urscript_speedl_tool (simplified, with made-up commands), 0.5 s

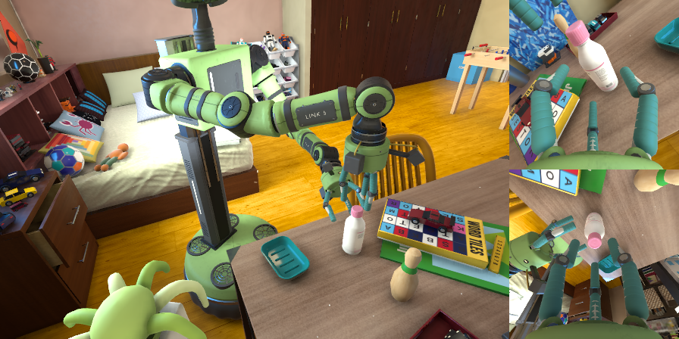R 204 388 472, 0 100 0, 29 0 -96, 50. L 211 488 515, 8 27 -96, -100 0 -9, 83. Camera 557, -5 53 85, 100 9 0

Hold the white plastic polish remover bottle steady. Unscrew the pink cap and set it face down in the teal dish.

right: speedl(in_tool([0.001, 0.001, 0.012, 0.00, 0.00, 0.03]), a=5)
right: rq_move(131)
left: speedl(in_tool([-0.003, 0.000, 0.086, 0.00, 0.00, 0.00]), a=5)
left: rq_move(48)
